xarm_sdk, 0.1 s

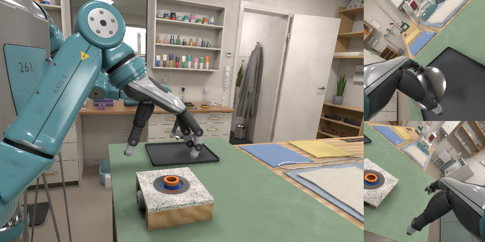R 393 -187 256, 0 0 -100, 100 0 0, 96, tips 15 -12 123, 21 106 124, 4 106 125. L 563 436 87, 0 0 -100, -99 -12 0, 96, tips 15 14 123, 21 -106 124, 4 -102 125. Base. Camera 350 -586 413, 18 95 -24, 98 -18 6
right.set_servo_cartesian([392.9, -186.5, 256.4, -180.0, 0.0, 90.0])
right.set_gripper_position(850)
right.move_thumb(15.0, -11.9, 123.1)
right.move_index(21.2, 105.6, 124.3)
right.move_middle(4.0, 106.2, 125.3)
left.set_servo_cartesian([563.3, 436.0, 86.7, 179.9, -0.1, -83.0])
left.set_gripper_position(850)
left.move_thumb(14.8, 13.6, 122.5)
left.move_index(21.2, -106.4, 124.0)
left.move_middle(3.8, -102.1, 125.2)
base.move(0.0, 0.0, 0.0)

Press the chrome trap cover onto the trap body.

right.set_servo_cartesian([393.0, -186.5, 256.6, -180.0, 0.0, 90.0])
left.set_servo_cartesian([556.1, 409.6, 124.1, 179.7, -0.7, -87.3])
left.set_gripper_position(780)
left.move_thumb(14.9, -1.5, 126.5)
left.move_index(21.1, -96.1, 126.7)
left.move_middle(4.1, -99.1, 125.3)
base.move(0.1, 0.2, 0.0)
